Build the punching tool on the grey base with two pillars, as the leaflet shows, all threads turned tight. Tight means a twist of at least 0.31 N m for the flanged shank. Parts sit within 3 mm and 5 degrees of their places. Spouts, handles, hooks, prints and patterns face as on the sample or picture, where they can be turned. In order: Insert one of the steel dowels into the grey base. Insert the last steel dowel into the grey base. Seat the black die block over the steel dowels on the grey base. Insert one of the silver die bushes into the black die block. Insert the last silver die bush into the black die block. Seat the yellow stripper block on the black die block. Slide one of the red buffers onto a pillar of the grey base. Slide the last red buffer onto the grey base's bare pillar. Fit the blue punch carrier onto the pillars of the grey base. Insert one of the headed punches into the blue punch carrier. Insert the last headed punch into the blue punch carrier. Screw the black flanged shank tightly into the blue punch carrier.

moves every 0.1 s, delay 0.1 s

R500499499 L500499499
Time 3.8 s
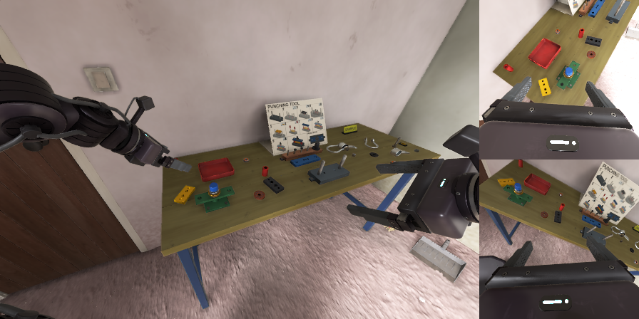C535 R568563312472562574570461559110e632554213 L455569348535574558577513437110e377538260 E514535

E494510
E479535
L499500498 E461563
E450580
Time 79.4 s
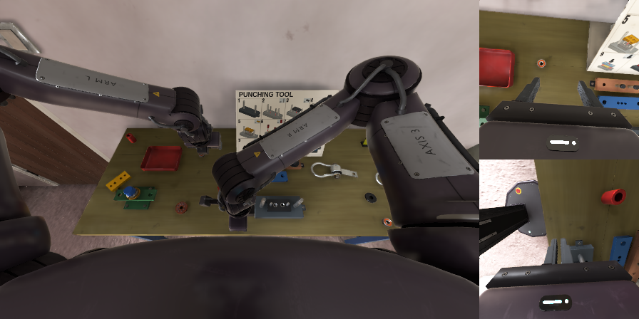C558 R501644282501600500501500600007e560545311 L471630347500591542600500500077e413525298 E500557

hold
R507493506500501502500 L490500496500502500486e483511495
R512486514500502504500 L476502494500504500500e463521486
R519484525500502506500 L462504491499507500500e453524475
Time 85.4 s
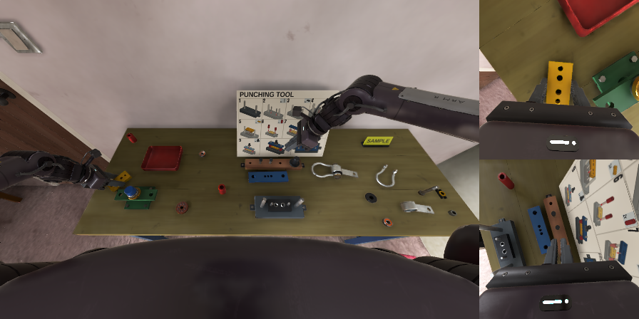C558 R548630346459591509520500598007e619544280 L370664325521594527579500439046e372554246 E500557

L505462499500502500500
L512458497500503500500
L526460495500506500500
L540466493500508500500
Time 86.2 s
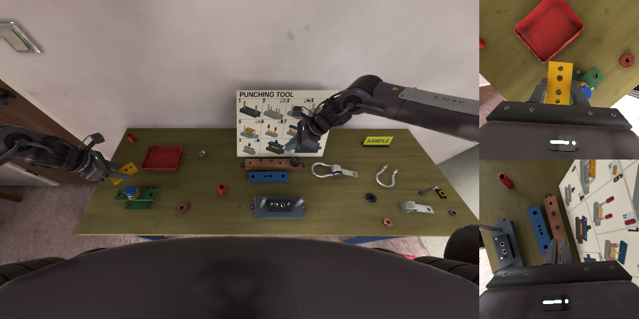C558 R548630346459591509520500598007e619544280 L394638322525594524569500427046e371554233 E500557

L554488490500508500500
L555489490500508500500
L555490490500508499500
L555491490501508499500
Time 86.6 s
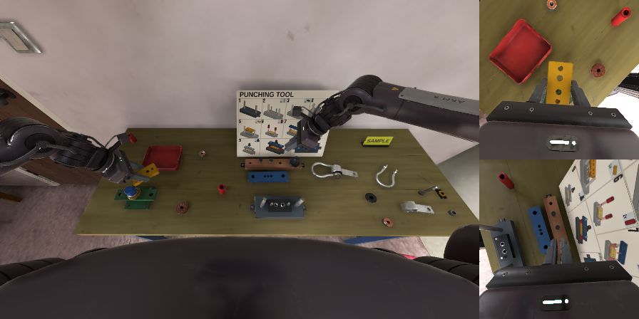C558 R548630346459591509520500598007e619544281 L418633318527594520559500420046e371554236 E500557

L555493489501508500500
L554493489500508500500
L555493490500508499500
Re498500502 L555495490500508499500e510491544
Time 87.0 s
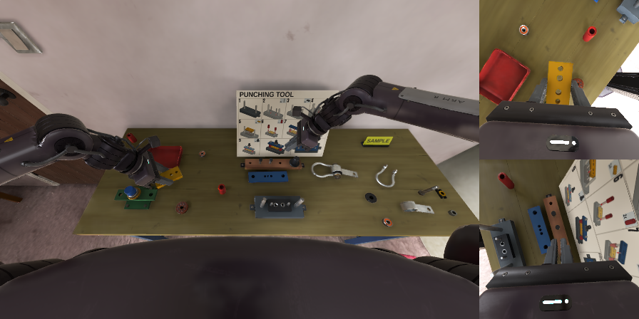C558 R548630346459591509520500598007e618544281 L442631314530594517549500413046e371552246 E500557

L554496490500508500500e515489549
L554495490500508500500e519490551
L555496489500508500500e525493553
L554496489500508500500e531493553
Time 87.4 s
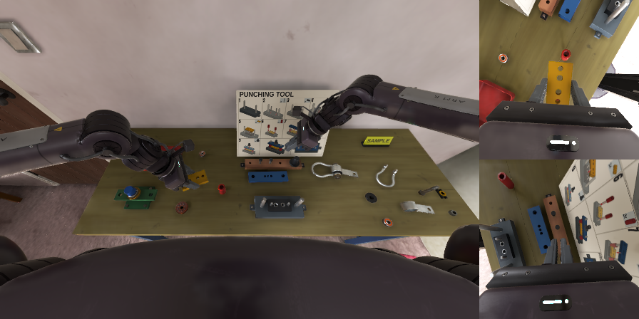C558 R548630346459591509520500598007e618544280 L466629310532594513538500408046e377548266 E500557

L554497489501508499500e537494550
L554498489500508499500e541496547
L554498490500508499500e547498544
L554498490500508500500e550498540
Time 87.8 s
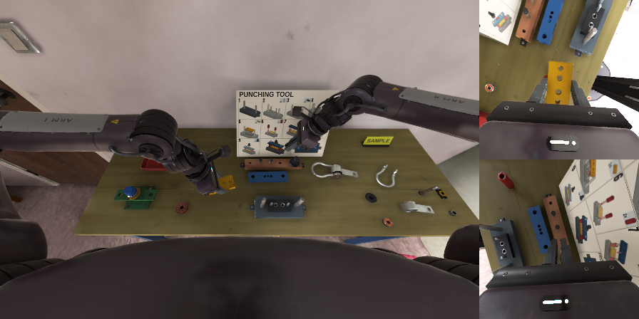C558 R548630345459591509520500598007e618544280 L489629305533594509527500404046e393545289 E500557

L554499489501508500500e554500535
L554499489501509499500e554502528
L553500489500509499500e553502522
L552501489500508499500
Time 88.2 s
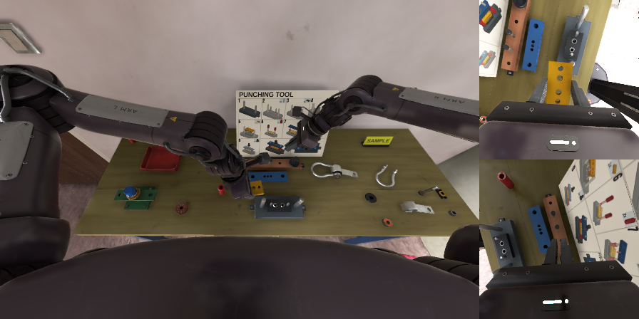C558 R548630345458591509520500598007e618544280 L513630301534594505514500401046e416545305 E500557

L549501490500507499500
L544502491500506500500
L535503492500506500500
L526505494501505499500
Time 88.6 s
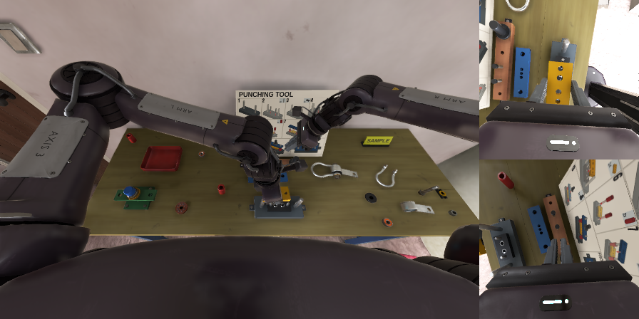C558 R548630345458591509520500598007e618544280 L534631298534594501504500400046e438547310 E500557

L514513496
L505522498
L500526499
L498526499
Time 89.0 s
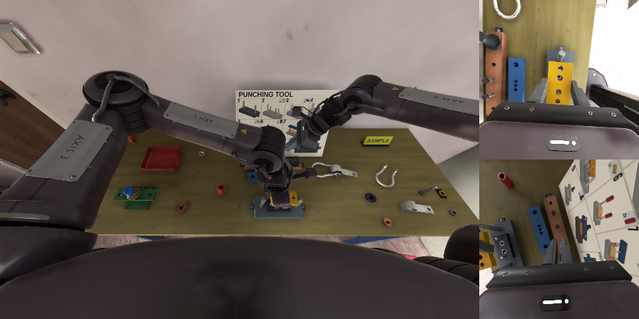C558 R548630345458591509520500598007e618544280 L540639297535594501500501400046e447551311 E500557

L498520499
L499513499500500500500
L499505498
hold
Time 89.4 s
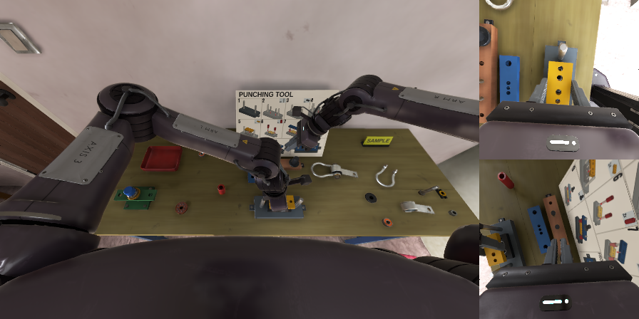C558 R548630345458591509520500598007e618544280 L540648296535594500500500400046e448557311 E500557

hold
hold
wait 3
L497498499
hold
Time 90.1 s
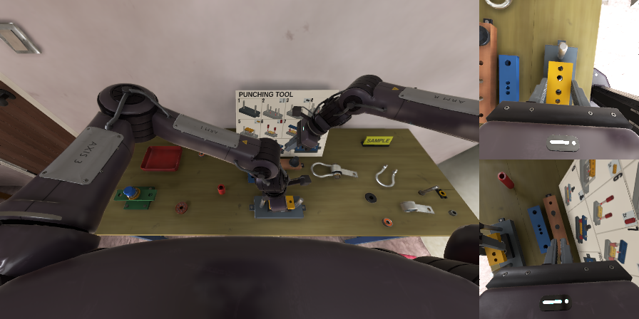C558 R548630345458591509520500598007e618544280 L540648296535594500500500400046e448557311 E500557

hold
hold
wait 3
L499501499
L499504499
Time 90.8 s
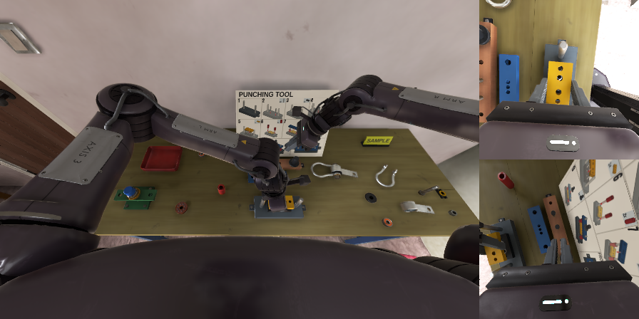C558 R548630345458591509520500598007e618544280 L540648297535594500500500400046e447557311 E500557

L499504499
L500503499500500500500
L499503499
L499503499
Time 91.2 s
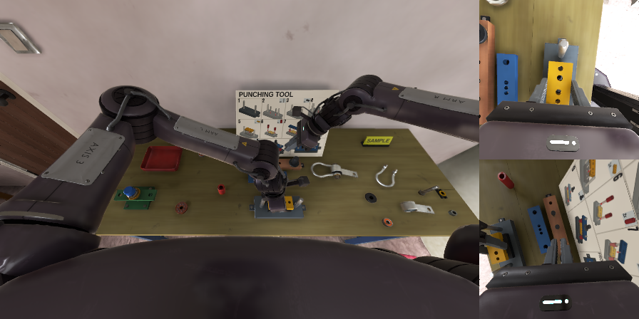C558 R548630345458591509520500598007e618544280 L540650297534594500500500400046e448558310 E500557

hold
hold
L498505499
L498506499
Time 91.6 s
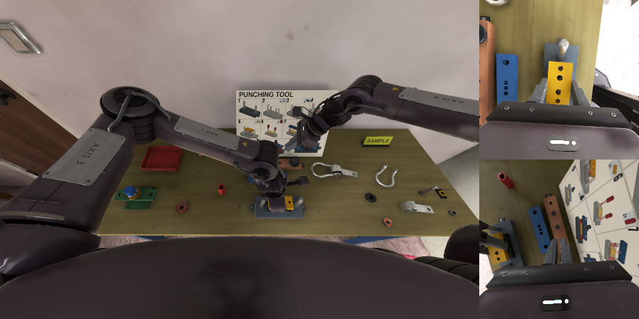C558 R548630346458591509520500598007e618544281 L540650297535594500500500400046e448558311 E500557

hold
L498506499
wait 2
L498503499
L499500499500500501510
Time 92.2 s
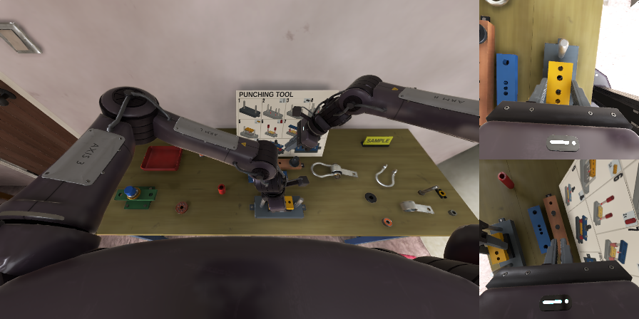C558 R548630346458591509520500598007e618544281 L540650297535593500500500400046e448558311 E500557

L499500499500500501508
hold
hold
hold
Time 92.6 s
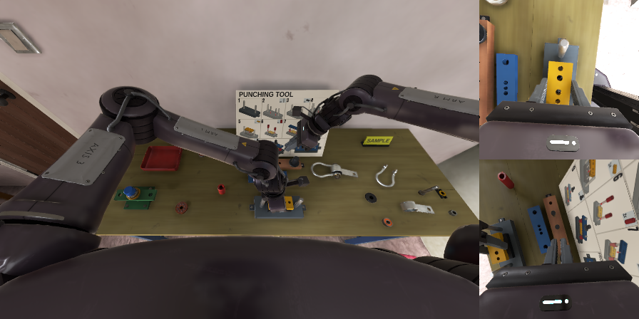C558 R548630346458591509520500598007e618544280 L540650297535594500500500400050e448558311 E500557

hold
L499498499500500501500
L498491499500500507500
L498485499500501512500
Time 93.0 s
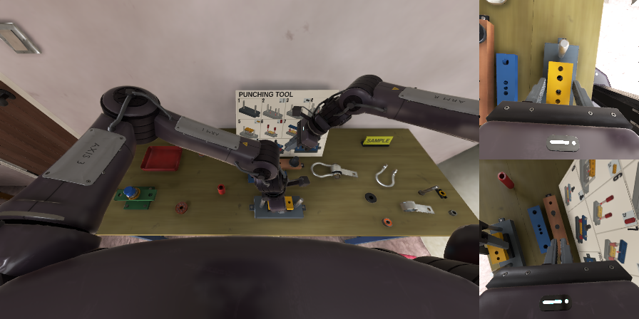C558 R548630346458591509520500598007e618544280 L540650297533595500500500400054e448558311 E500557

L499488498500501515500
L499496499500500516500
L499499499500500515500
L498500499500496514523
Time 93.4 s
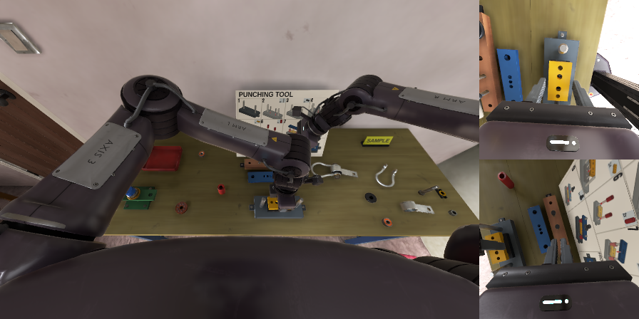C558 R548630346458591509520500598007e617544280 L540646297511599500500500400054e462552309 E500557

L497499499500478509500
L498499499500459503500e508499498
L498500499500450500500e502498500
L498500499500449500500e501498499
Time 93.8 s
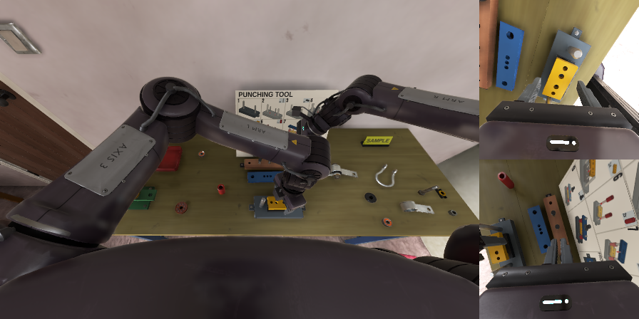C558 R547630346458591509520500598007e617544280 L539646297500600500540500409077e471551306 E500557

L499499499500449500500e501502500
L500499500501448500500e502501500
L499500499501448500500e502498500
L499500499500452500500e501500499
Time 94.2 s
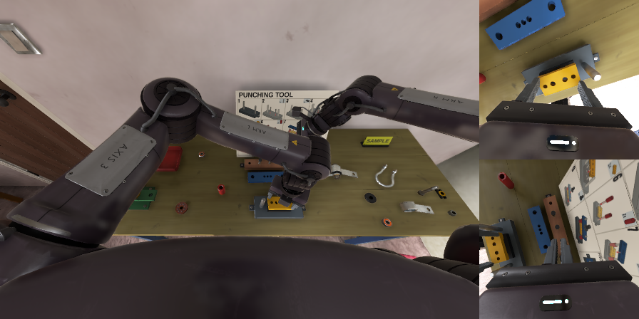C558 R548630346458591509520500598007e617544280 L539647297500600501593500464077e471552306 E500557

L499502499500470500500
L498506499500489500500
L498507499
L498507499
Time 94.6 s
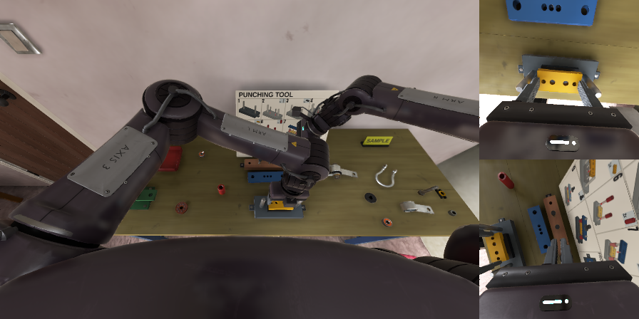C558 R548630346458591509520500598007e617544280 L539648297500600500600500500077e471553306 E500557

L498508499
L498511499
L497514499
L497513499
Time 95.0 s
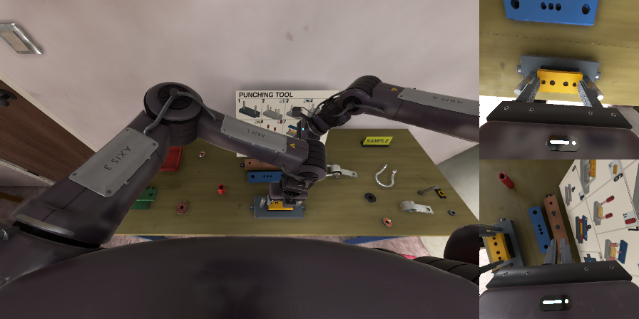C558 R548630346458591509520500598007e618544281 L539650297501600500600499500077e471554307 E500557

L498510499
hold
hold
L498507499500500503500
L498509499500500504500
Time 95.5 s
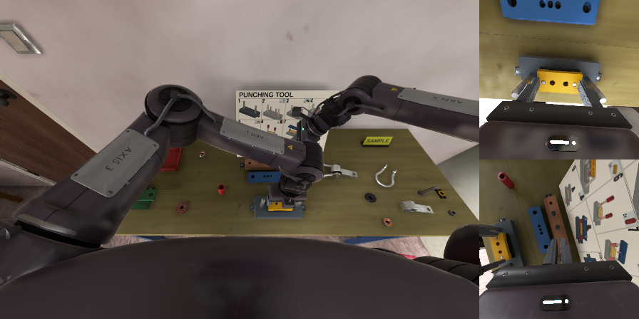C558 R548630346458591509520500598007e618544281 L539652297502600500600498500077e471555307 E500557

L497510499500501504500
L497510499
hold
hold
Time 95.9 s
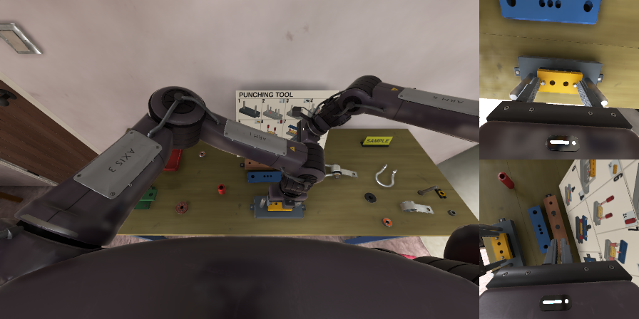C558 R548630346458591509520500598007e618544281 L539653297500600500600500500077e472555306 E500557

L497496499
L497483499
L498466499501501501500e500472499
L495455500502501501470e499456498
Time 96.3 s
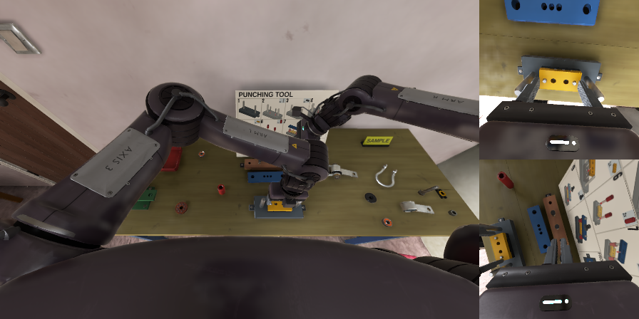C558 R548630346458591508520500598007e617544280 L539648297498600500600502499077e472554305 E500557

L486457503504502500500e491455498
L477466507505503500500e481459499
L466477513506504500500e471469502
L457486516506504500500e462480504
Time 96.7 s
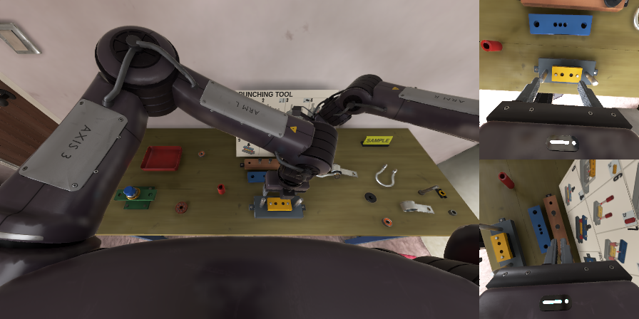C558 R547630346458591509520500598007e617544281 L532631300498600507600502496077e467535306 E500557

L453495517506504499500e456488505
L452501518506505499500e456492503
L452505517506505499500
L453508516506504499500
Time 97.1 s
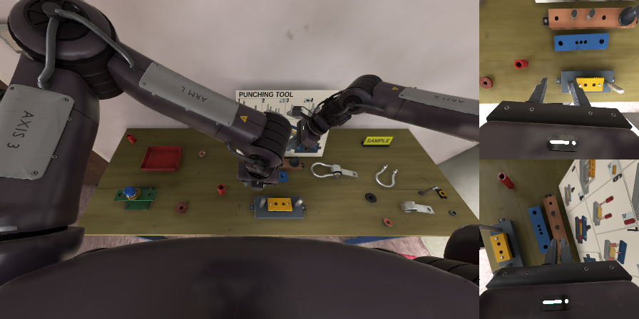C558 R548630346458591509520500598007e618544280 L512630308501599516599501489047e449528307 E500557

L454510517507504499500e454507498
L454512517507504499500
L454514517506504499500
L455515517506504499500
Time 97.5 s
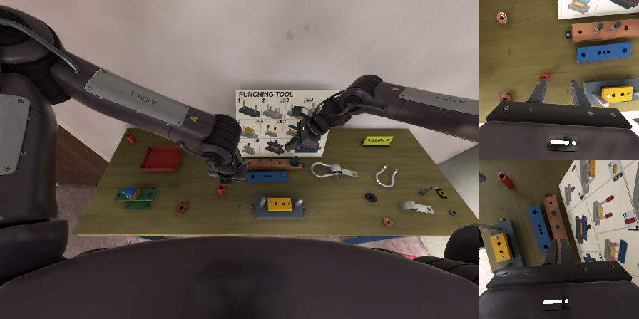C558 R548630345458591509520500598007e618544280 L492634315504597526599501483047e428529305 E500557

L456517516507504498500
L458518515507504498500e450518480
L463518513506504498500e453527478
L469517510504503499500e457532476
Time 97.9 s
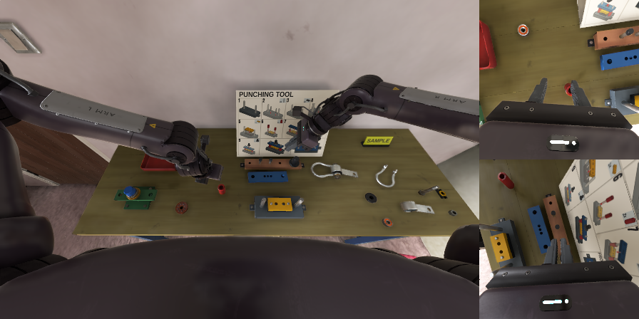C558 R548630345458591509520500598007e618544280 L473642323508594534597500477047e407535298 E500557

L479514507503502499500e471524481
L489510504502502499500e485514489
L496505501501501500500e495508497
Le499505500
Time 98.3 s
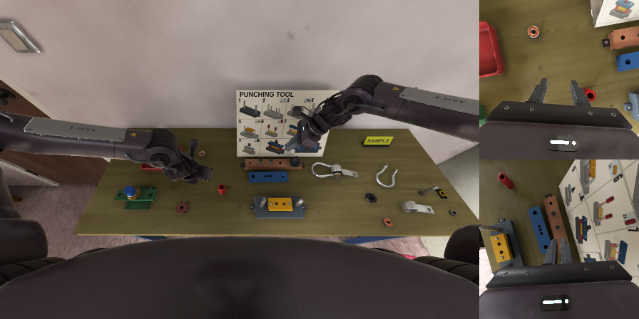C558 R548630346459591509520500598007e619544280 L466648326511592537596499474047e394545290 E500557

hold
hold
hold
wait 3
L501500498
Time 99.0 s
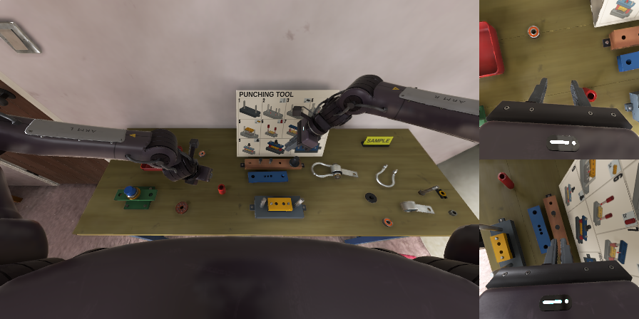C558 R548630346458591509520500598007e618544280 L466648326510592538597500474047e393546290 E500557

hold
L500499499
hold
L500498499
L504494496501503500500
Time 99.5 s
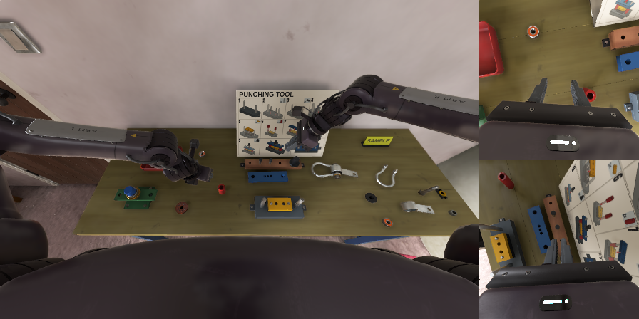C558 R548630346458591509520500598007e618544280 L466648326510592538597500474047e394546290 E500557

L510490492501506500500
L521490485500509500500
L531494479500512500500
L532501479500512500500
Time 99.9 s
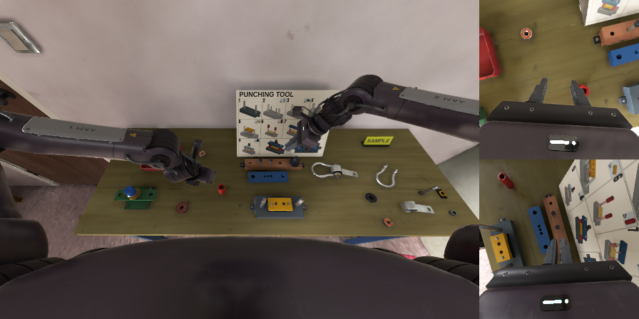C558 R548630346459591509520500598007e618544280 L471645323514592537594500466047e395545291 E500557

L527506482500511500500e520504516
L518508487500508500500e516503512
L508507493500505500500
L502504497
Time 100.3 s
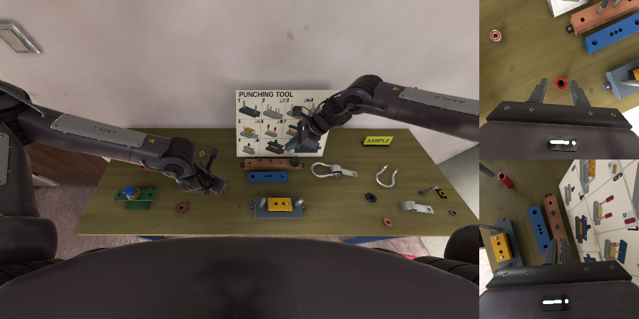C558 R548630346458591509520500598007e618544280 L482647315519592535587500451047e403546298 E500557

L500501498
hold
hold
hold
L499507499
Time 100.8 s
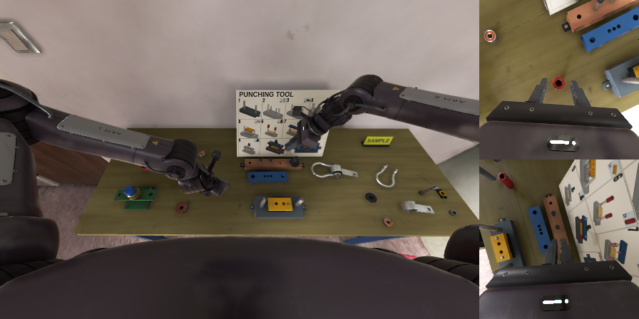C558 R548630346458591509520500598007e618544280 L483648315520592534586500450047e404546298 E500557

L499514499
L499516499
L500515499
L500511499
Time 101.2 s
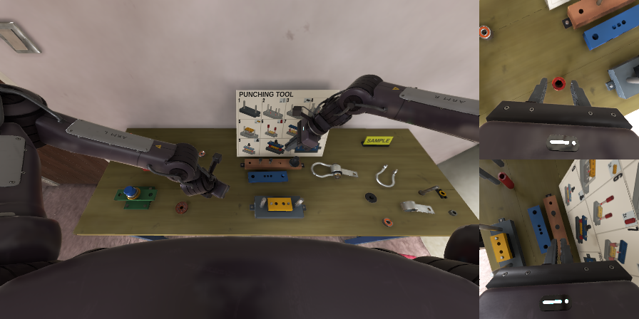C558 R548630346458591509520500598007e618544280 L483653315520592534586500450047e405550299 E500557

L499507499
L499503499
hold
hold
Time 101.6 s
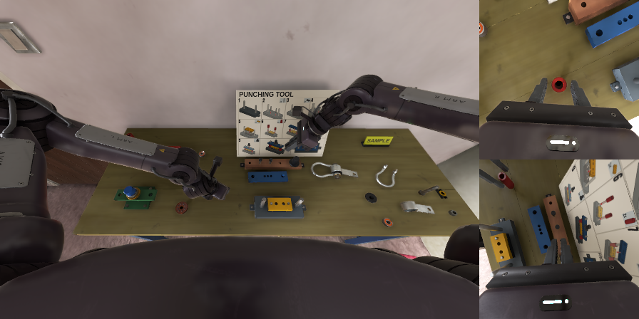C558 R548630346458591509520500598007e618544280 L483657315520592534586500450047e405552299 E500557

L500499499500500499460
L499499499500500499460
L499499499500500500460
hold
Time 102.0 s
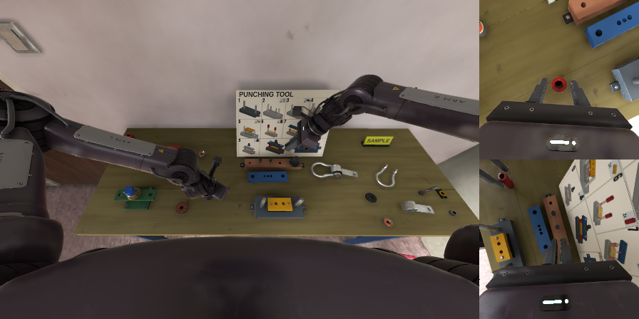C558 R548630346458591509520500598007e618544280 L483656314520592534587500450047e404552299 E500557

L500500499500500500460
L499500499500500500471
L499500499
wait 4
L501488498500501500500
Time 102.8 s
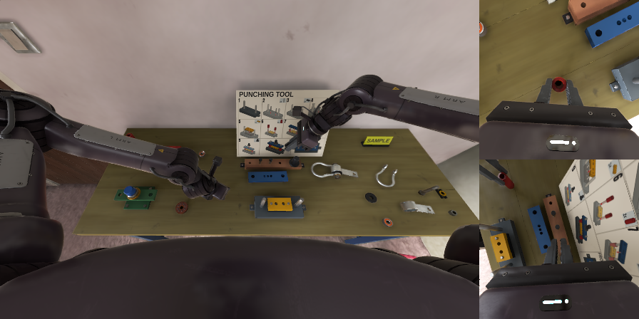C558 R548630346458591509520500598007e618544280 L483656314520592534586500450028e404552299 E500557

L505475497500503500500
L516465493501505500500
L527461487500506500500e522477511
L534464484500507500500e533477515
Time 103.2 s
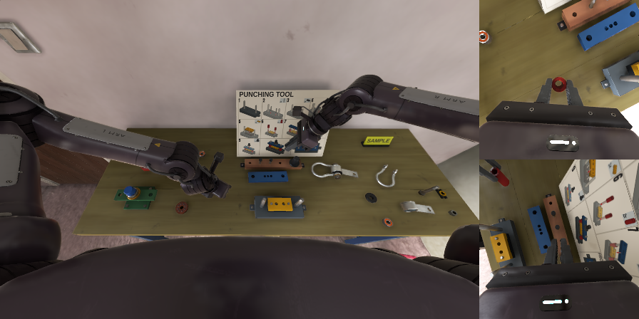C558 R548630345459591509520500598007e618544280 L487647313522592533584500446028e406547299 E500557

L539468482500507501500
L542472481500507500500
L542476480500507500500
L540481481500506500500
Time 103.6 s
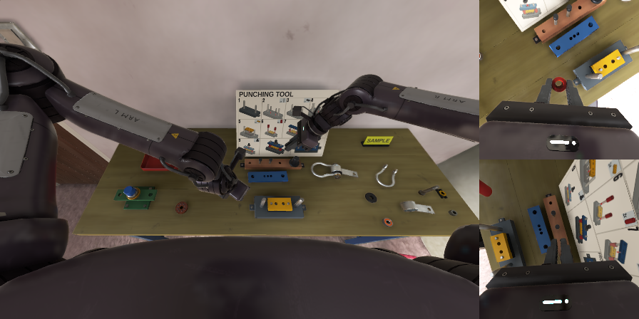C558 R548630346458591509520500598007e618544280 L503633306525592531578500437028e422538306 E500557

L536486482500506499500
L530492485500505499500
L523497489500504499500
L514503493
